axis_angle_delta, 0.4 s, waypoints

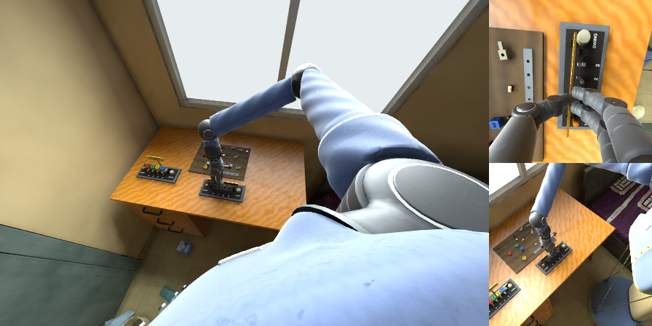R 625 -163 841, -3 1 -100, -76 65 3, 0, tips 0 -11 176, 15 10 178, -15 10 178. Base. Head -30 53. Camera 122 -44 1666, 52 -30 -80, -50 -87 0

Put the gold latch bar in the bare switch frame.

position: -0.2 0.0 -1.5; rotation: -0.76 0.64 0.15 3.4; thumb: 0.0 1.9 -0.9; index: 0.0 -1.3 -0.6; middle: 0.0 -1.6 -0.7
base: 0.0 0.0 0.0
